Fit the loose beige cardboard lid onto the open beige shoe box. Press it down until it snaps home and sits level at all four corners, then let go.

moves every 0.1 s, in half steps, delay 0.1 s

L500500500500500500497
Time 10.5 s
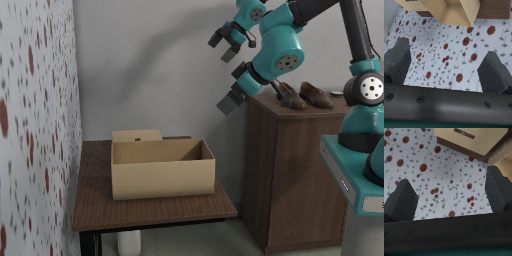C518 R522556634439579509544543422094 L523568504447571546456523413094

L495502505496506501500
L486506512490514503495
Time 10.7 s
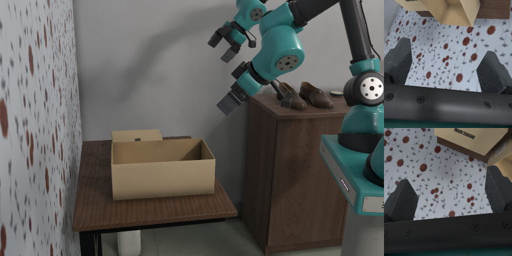C518 R522556634439579509544543422094 L523569504448572546454522414091

L475512522485526506500
L464516532477538509493
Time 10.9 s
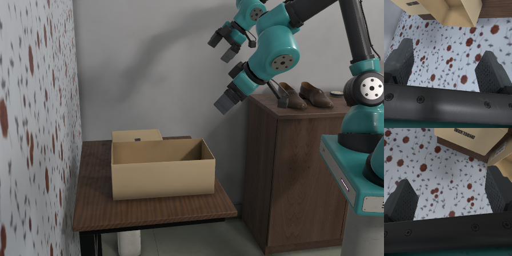C518 R522556634439579509544543421094 L520570506450573546446516417086

L458522541471546510500
L454524545469550511493
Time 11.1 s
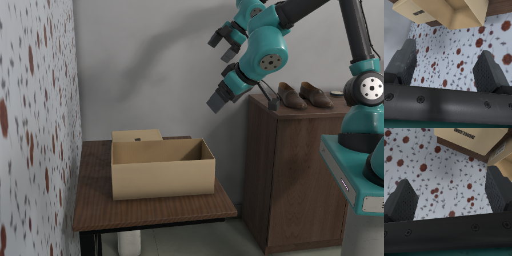C518 R522556634439579509544543422094 L516572510455576546432505427079

L452526547470552513500
L454528547470552513494
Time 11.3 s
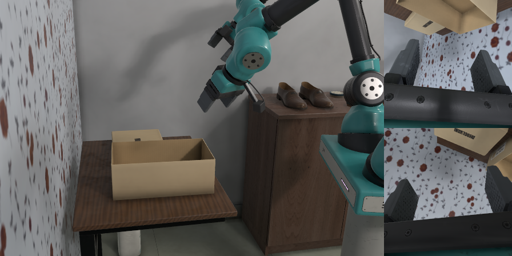C518 R522556633439579509544543422094 L510575516461580545419494441072

L457530549470552513500
L457528549470554513493
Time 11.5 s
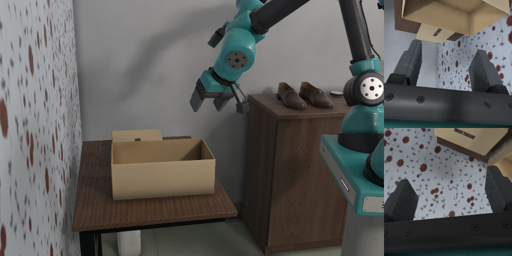C518 R522556634439579509544543422094 L506578521466584543410484460066

L455530551470554513500
L457532551470554513494
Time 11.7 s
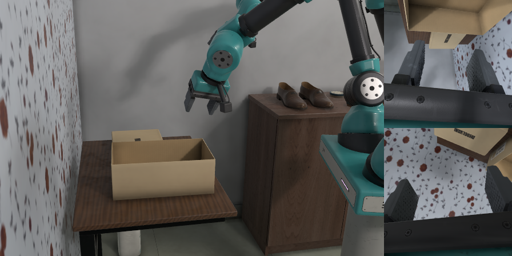C518 R522556634439579509544543422094 L501581526471587540405476481059

L459532553469554511500
L461532552469552511493
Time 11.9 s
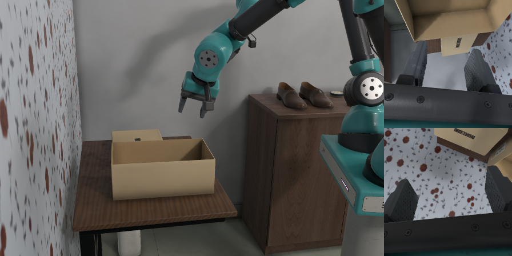C518 R522556633439579509544543422094 L496585532475590535404472504053

L462534556472552512500
L462534556472554512493
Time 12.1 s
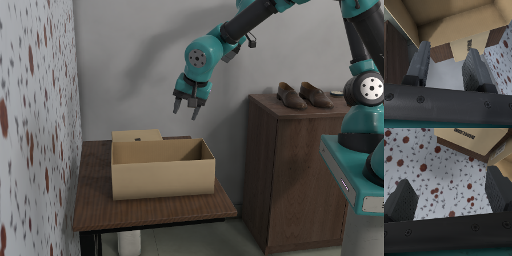C518 R522556634439579509544543422094 L492588538477593529409469526046

L462534558469554511500
L464532558469552511497
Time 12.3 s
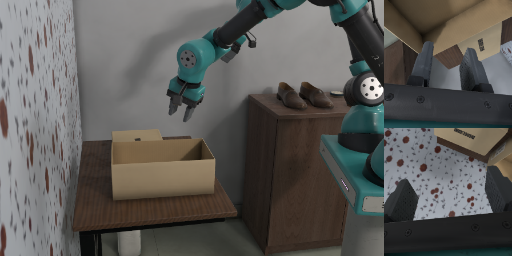C518 R522556633439579509544543422094 L488592544479595523417470547039

L465534562469554511500
L467534562469554511500
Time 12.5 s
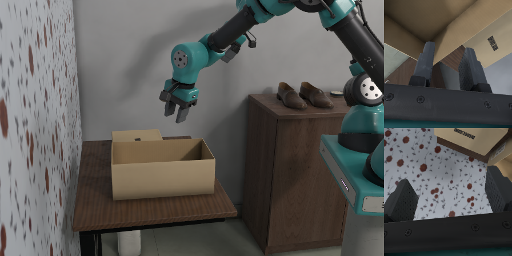C518 R522556633439579509544543422094 L484596551479597516430474567036

L469534563469554509500
L471534563469552509500
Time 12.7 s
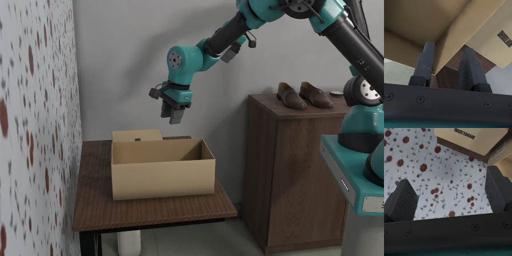C518 R522556633439579509544543422094 L481599558478597509446481582036

L473534563471550508500
L476528556473544508500
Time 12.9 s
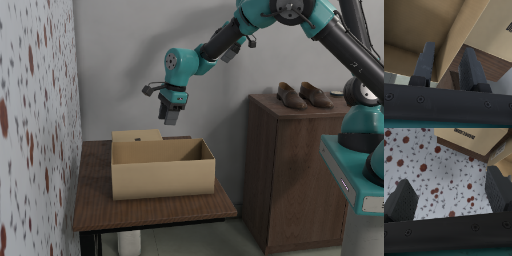C518 R522556633439579509544543422094 L478603564477597502463489592036

L482522545479534507500
L489514532486522504500
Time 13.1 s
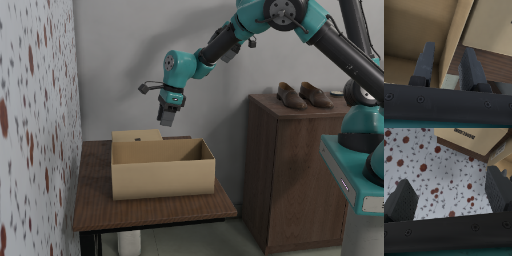C518 R522556634439579509544543421094 L476606570474597497477497597036

L494506515492512501500
hold
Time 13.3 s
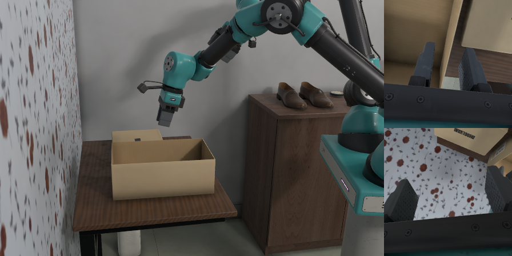C518 R522556634439579509544543422094 L475606572473596495482500598036

hold
R498500500 L500504500
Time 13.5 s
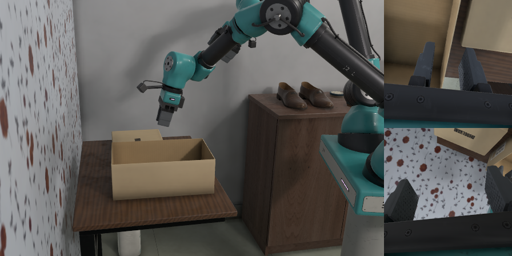C518 R522556634439579509544543422094 L475606572473596495482500598036

R490498503503498504500 L490520501500500502500
R479498505505494507500 L482540505
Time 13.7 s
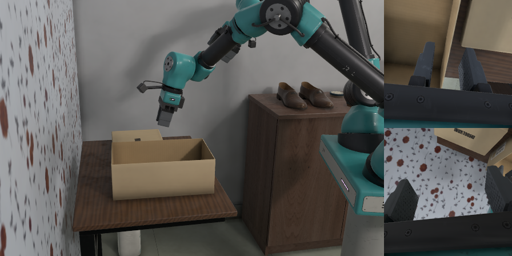C518 R521556634438578509544544422094 L474608572473596495482500598036

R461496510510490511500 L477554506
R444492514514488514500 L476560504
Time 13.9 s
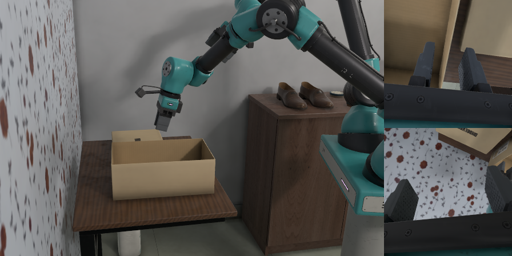C518 R517556635435575509545549425094 L472614572473596495482500598036

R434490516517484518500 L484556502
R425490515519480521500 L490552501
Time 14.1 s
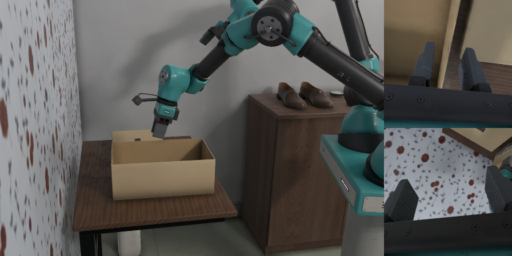C518 R510555636430571510546556431094 L470620573473596495482500598036

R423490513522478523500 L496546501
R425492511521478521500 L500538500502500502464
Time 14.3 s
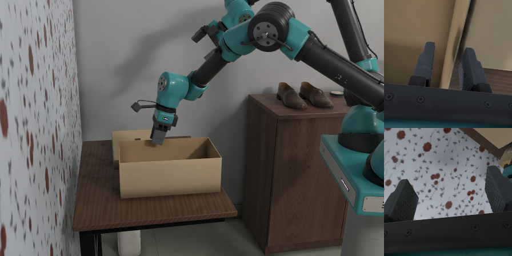C518 R502554638423564509547565440094 L469625573473596495482500598036

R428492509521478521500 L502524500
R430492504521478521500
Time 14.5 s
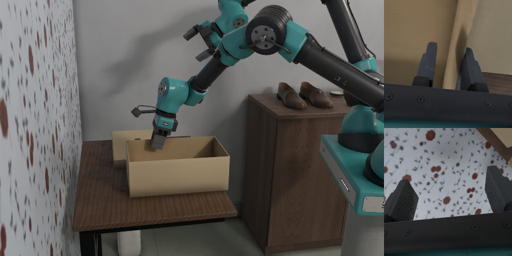C518 R494553639418557507546573449094 L469628573472596495482499598022

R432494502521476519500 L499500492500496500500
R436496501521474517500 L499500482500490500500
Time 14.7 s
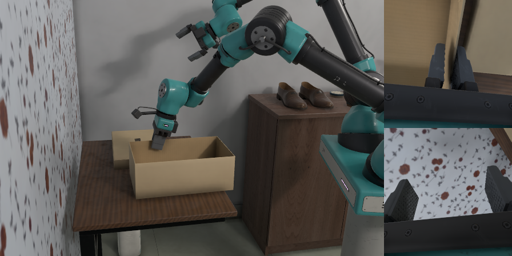C518 R486552639414550504545580459094 L469628572472596495481499598005

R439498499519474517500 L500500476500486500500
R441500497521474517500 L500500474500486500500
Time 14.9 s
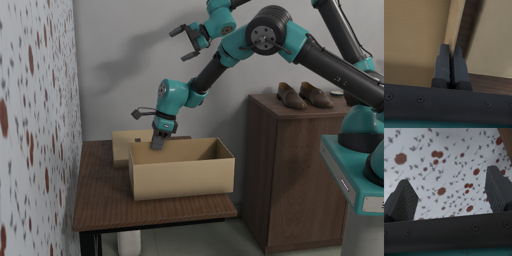C518 R480552638410545498543585470094 L469628569472596494476499597003

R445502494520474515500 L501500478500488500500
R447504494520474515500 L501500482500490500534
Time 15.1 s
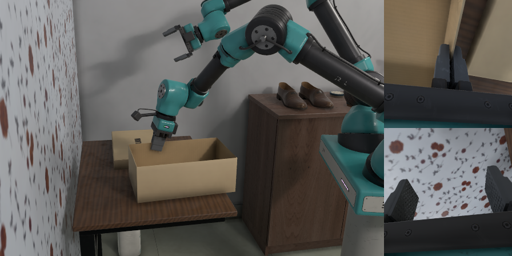C518 R474553638408540493540590481094 L469628567473596492471499596002

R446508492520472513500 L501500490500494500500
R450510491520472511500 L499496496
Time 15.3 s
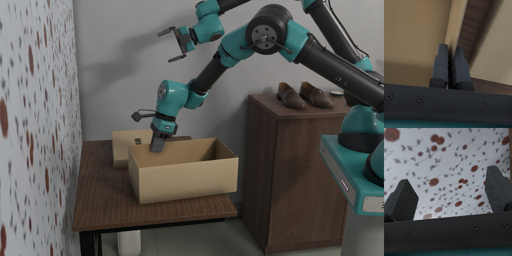C518 R468554637408536486537593492094 L470628565473596492469499595015

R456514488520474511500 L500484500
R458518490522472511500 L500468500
